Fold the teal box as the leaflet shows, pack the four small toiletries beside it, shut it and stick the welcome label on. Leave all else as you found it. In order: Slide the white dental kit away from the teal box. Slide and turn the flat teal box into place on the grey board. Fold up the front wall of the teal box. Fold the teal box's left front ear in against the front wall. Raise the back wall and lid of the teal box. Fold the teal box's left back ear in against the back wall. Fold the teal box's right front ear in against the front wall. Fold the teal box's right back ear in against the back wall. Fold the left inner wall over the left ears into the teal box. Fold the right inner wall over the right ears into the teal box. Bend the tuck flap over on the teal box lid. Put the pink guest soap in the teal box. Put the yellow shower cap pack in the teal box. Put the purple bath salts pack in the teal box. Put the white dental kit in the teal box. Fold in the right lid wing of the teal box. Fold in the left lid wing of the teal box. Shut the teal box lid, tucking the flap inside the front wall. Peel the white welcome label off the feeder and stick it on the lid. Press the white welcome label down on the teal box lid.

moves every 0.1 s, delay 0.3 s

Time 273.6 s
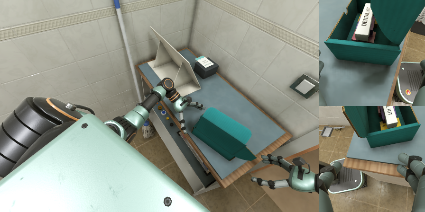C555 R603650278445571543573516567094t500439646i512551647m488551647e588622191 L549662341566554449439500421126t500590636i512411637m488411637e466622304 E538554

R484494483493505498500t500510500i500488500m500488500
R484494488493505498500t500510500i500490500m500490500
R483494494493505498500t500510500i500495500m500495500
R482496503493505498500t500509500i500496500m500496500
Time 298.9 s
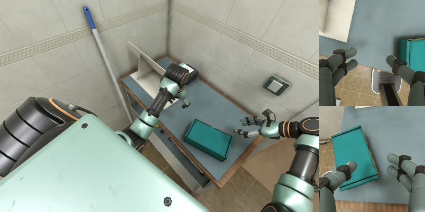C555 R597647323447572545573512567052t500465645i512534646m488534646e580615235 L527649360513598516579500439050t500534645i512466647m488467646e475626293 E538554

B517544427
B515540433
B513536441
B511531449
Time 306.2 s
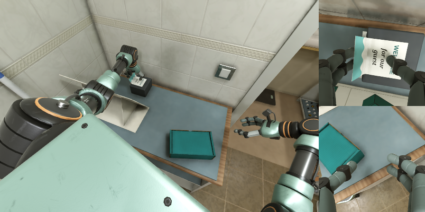C555 R597647323447572544573512567052t500465645i512534646m488534646e580616234 L463664423498596527594511469050t500534645i512467647m488467646e446601330 E538554

L500498499
hold
Lt500497501i500505500m500504501
L498498499t500496501
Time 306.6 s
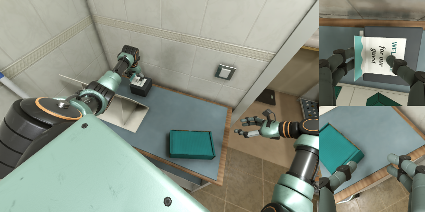C555 R597647323447572544573512567052t500465645i512534646m488534646e580616234 L464664423496596527592514464050t500534645i512467647m488467646e446601329 E538554

L496498500t500496500i500505500m500505500
L495498500t500495500i500506500m500506500
L494498500t500494500i500506500m500506500
L494498500i500506500m500505500
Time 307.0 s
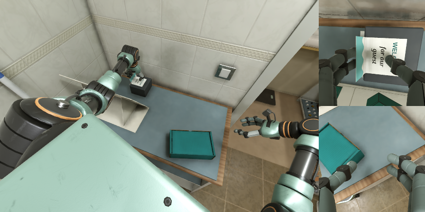C555 R597647323447572544573512567052t500465645i512534646m488534646e580616234 L463664423496596527592514464046t500532646i512469647m488469647e446601329 E538554

L494498501t500495500i500506500m500506500
L495498501t500495500i500506500m500506500
L495498500t500495500i500506500m500506500
L495498500t500495500i500506500m500506500
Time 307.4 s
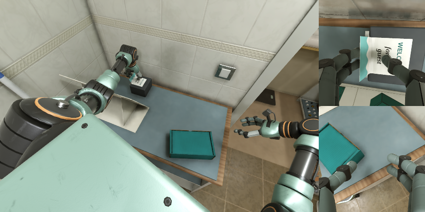C555 R597647323447572544573512567052t500465645i512534646m488534646e580616234 L461663424496596527592514464032t500525646i512476647m488476647e445600330 E538554

L495498500t500495500i500506500m500506500
L497498499t500495500i500506500m500506500
Lt500495500i500506500m500506500
Lt500495500i500506500m500506500
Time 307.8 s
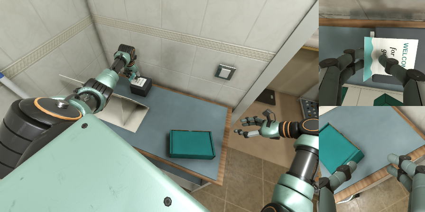C555 R597647323447572544573512567052t500465645i512534646m488534646e580616234 L459663425496596527592514464021t500520646i512482647m488482647e445599331 E538554

Lt500495500i500506500m500506500
Lt500495500i500506500m500506500
Lt500495500i500506500m500506500
Lt500495500
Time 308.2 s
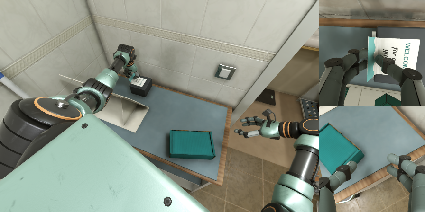C555 R597647323447572544573512567052t500465645i512534646m488534646e580616234 L458663425496596527592514464007t500514646i512490647m488489647e445599331 E538554

Lt500498499i500503499m500502499
Lt500495497i500505497m500503498
Lt500492495i500508495m500505496
Li500507496m500505497
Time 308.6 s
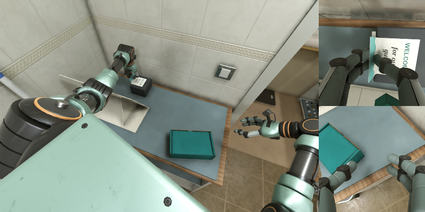C555 R597647323447572544573512567052t500465645i512534646m488534646e580615234 L458663425496596527592514464000t500510646i512493648m488495647e445599331 E538554

Lt500491496i500507497
Lm500504499
hold
hold
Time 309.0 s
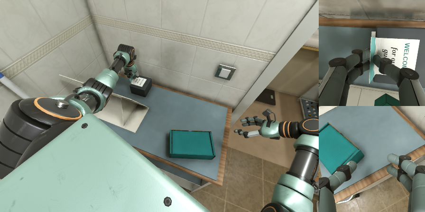C555 R597647323447572544573512567052t500465645i512534646m488534646e580615234 L458663425496596527592514464000t500509645i512495646m488496645e445599331 E538554

L498498498
hold
L499498498
hold
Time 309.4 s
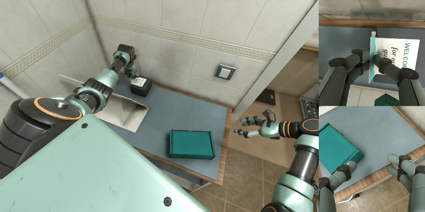C555 R597647323447572544573512567052t500465645i512534646m488534646e580616234 L458663425496596527592514464000t500509645i512494647m488496646e444599331 E538554

hold
L504490496
L509482494
L512479493
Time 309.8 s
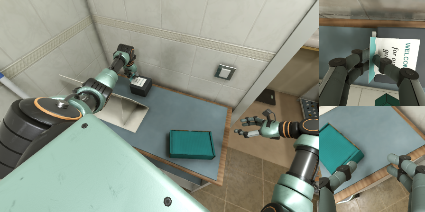C555 R597647323447572544573512567052t500465645i512534646m488534646e580616234 L458663425496596527592514464000t500509645i512494647m488496646e444599331 E538554

L512479493
L512479493
L513479493
L514481493
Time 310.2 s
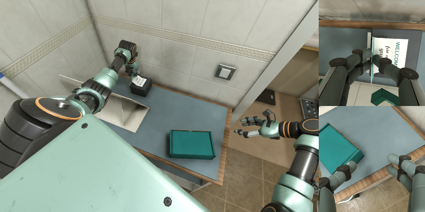C555 R597647323447572544573512567052t500465645i512534646m488534646e580616234 L461658424496596527592514464000t500509645i512495647m488496646e443600330 E538554

L515482493
L515482493
L515482493
L514481493
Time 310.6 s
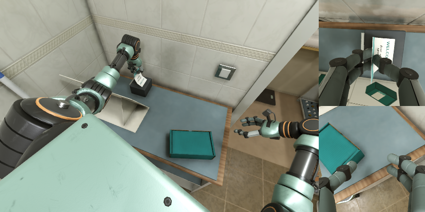C555 R597647323447572544573512567052t500465645i512534646m488534646e580616234 L467650421496596527592514464000t500509645i512495646m488496646e443600330 E538554

L512481494
L507487496
hold
hold
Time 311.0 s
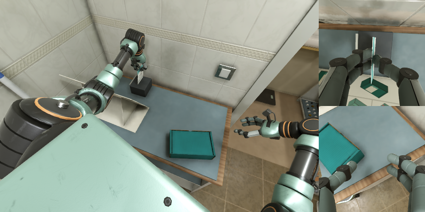C555 R597647323447572544573512567052t500465645i512534646m488534646e580615234 L473641419496596527592514464000t500509645i512495646m488496646e445600330 E538554

hold
hold
hold
L501499498
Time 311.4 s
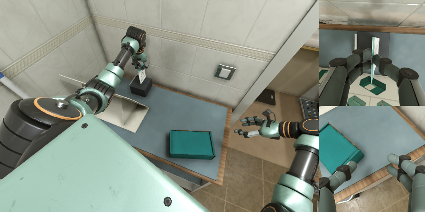C555 R597647323447572544573512567052t500465645i512534646m488534646e580616234 L475639418496596527592514464000t500509645i512495646m488496646e446600330 E538554

hold
hold
hold
L505495480499506499500
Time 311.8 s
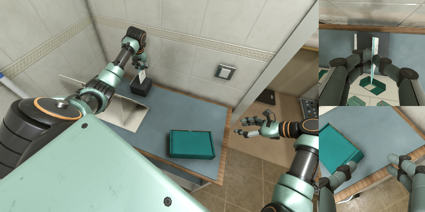C555 R597647323447572544573512567052t500465645i512534646m488534646e580616234 L475639418496596527592514464000t500509645i512495646m488496646e447600330 E538554

L511491461499513499500
L512490452498516499500
L512490450497516499500
L513491452497516499500
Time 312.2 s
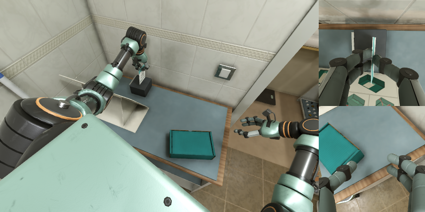C555 R597647323447572544573512567052t500465645i512534646m488534646e580615233 L476639413498596527590513458000t500509645i512495646m488496646e444601329 E538554

L513492454497516499500
L513492454497515498500
L513492453497516498500
L512495452497516499500
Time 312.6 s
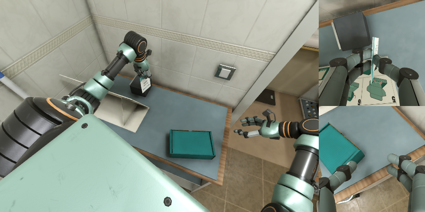C555 R597647323447572544573512567052t500465645i512534646m488534646e580616234 L482635394506597524578511438000t500509645i512495646m488496646e432604322 E538554

L513498451497516499500
L513501453498516498500
L513504453498516498500
L513506454498515498500
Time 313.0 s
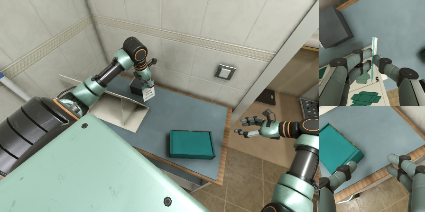C555 R597647323447572544573512567052t500465645i512534646m488534646e580615234 L488633374512598519562507422000t500509645i512495646m488496646e423604317 E538554

L513506454498515498500
L512506454498516498500
L513507453498516498500
L513507454498516498500
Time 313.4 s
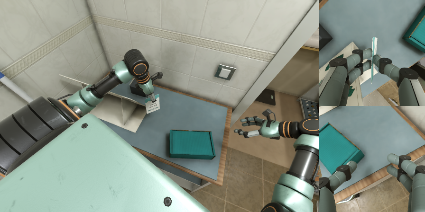C555 R597647323447572544573512567052t500465645i512534646m488534646e580615234 L494635354519597513542504409000t500509645i512495646m488496646e419606311 E538554

L512506457498514499500
L507503473499509499500
L503500490
hold
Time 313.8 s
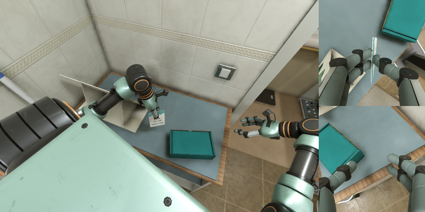C555 R597647323447572544573512567052t500465645i512534646m488534646e580615234 L499638337523597506522501402000t500509645i512495646m488496646e422615300 E538554

hold
hold
hold
L499499498
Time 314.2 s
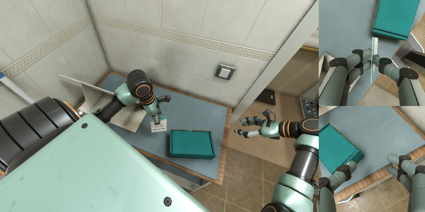C555 R597647323447572544573512567052t500465645i512534646m488534646e580615234 L501639330524597504514500401000t500509645i512495646m488496646e426620294 E538554

hold
L499500499
hold
hold
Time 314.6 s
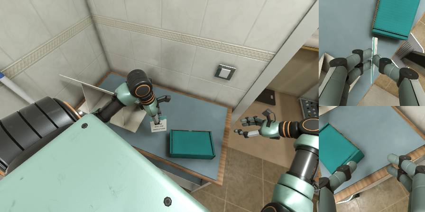C555 R597647323447572545573512567052t500465645i512534646m488534646e580615234 L501639330524597503514500401000t500509645i512495646m488496646e425619294 E538554

hold
B499496496
B495484483
B490469466
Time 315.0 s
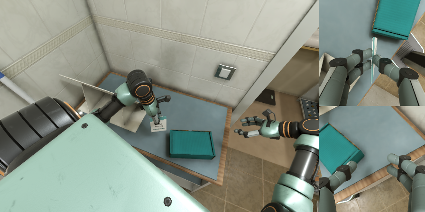C555 R597647323447572544573512567052t500465645i512534646m488534646e580615234 L501639330524597503514500401000t500509645i512495646m488496646e425619294 E538554

B486458454
L506495491501500501500 B484453449
L503497495 B484454450
B488464462
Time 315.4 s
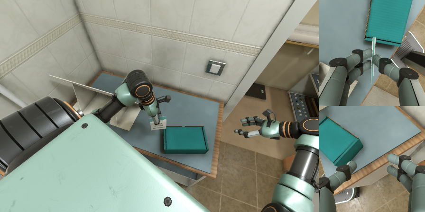C555 R598647322447573544573512567052t500465645i512534646m488534646e581615235 L502640329525597503514499401000t500509645i512495646m488496646e425619292 E538554

B493480478
hold
L492503508
hold
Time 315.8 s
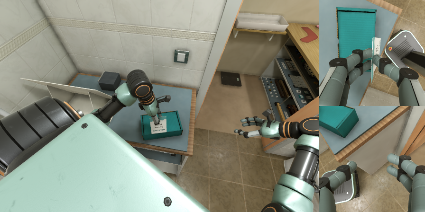C554 R596647324447571545573512567052t500465645i512534646m488534646e576616239 L500638331523597504514501401000t500509645i512495646m488496646e421620297 E538554

hold
hold
hold
hold
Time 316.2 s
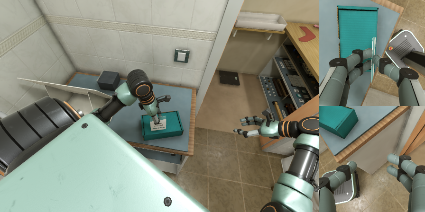C555 R597647323447573544573512567052t500465645i512534646m488534646e582615233 L501640330524597503514499401000t500509645i512495646m488496646e427619292 E538554

hold
hold
hold
L499506500
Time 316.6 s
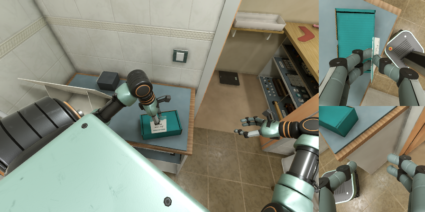C555 R597647324447572545573512567052t500465645i512534646m488534646e579616235 L501639331524597504514500401000t500509645i512495646m488496646e425620295 E538554

L498511500
L498509499
hold
L499499500
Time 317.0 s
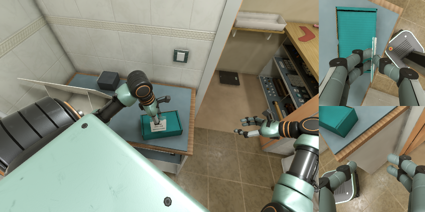C555 R597647323447572544573512567052t500465645i512534646m488534646e580615234 L500641331524597503514500401000t500509645i512495646m488496646e425620293 E538554

hold
hold
L500501500500499500500
L500502503
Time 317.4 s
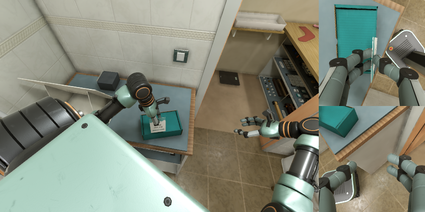C555 R597647323447572544573512567052t500465645i512534646m488534646e580615234 L500643331524597503514500401000t500509645i512495646m488496646e424619292 E538554

L500503504500499500500
L499503504
L499503502
L499504500
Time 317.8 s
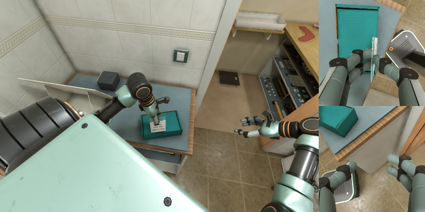C555 R597647323447572545573512567052t500465645i512534646m488534646e580615234 L500643332524597503515500401000t500509645i512495646m488496646e424619293 E538554

L500505499
L500505500
L499505506
L497505511
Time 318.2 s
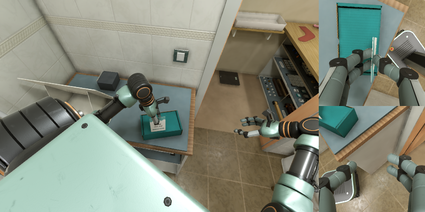C555 R597647323447572544573512567052t500465645i512534646m488534646e580615234 L500646333524597504515500401000t500509645i512495646m488496646e424619292 E538554

L497506514
L497507514
L497507513
L497508512
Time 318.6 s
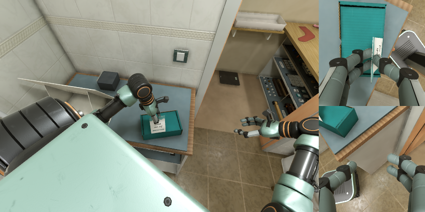C555 R597647323447572545573512567052t500465645i512534646m488534646e580615234 L499648337524597504516500401000t500509645i512495646m488496646e423619293 E538554

R500499498 L498510511
L498511509
L499512508
L499513508
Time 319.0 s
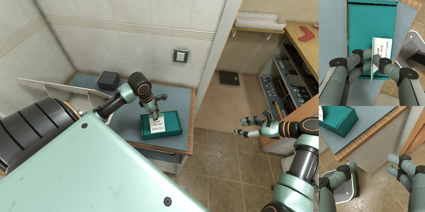C555 R597647323447572545573512567052t500465645i512534646m488534646e580615234 L498652343524597503515500401000t500509645i512495646m488496646e422617296 E538554

L499513506
L498513505
L498515504
L499514503
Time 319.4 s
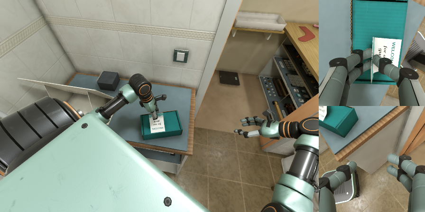C555 R597647323447572545573512567052t500465645i512534646m488534646e580615234 L498658347524597503515500401000t500509645i512495646m488496646e424618295 E538554

L500508500
hold
hold
hold
